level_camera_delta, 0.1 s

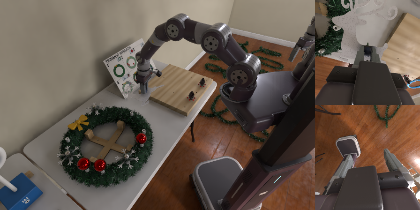R 861 586 1020, 0 100 0, 96 0 28, 94. L -76 720 871, -2 100 -1, 40 2 92, 22. Base. Camera 1652, 0 70 72, 100 0 0

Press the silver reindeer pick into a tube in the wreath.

R500500500500500500500 L458492464499500501478 B500500500
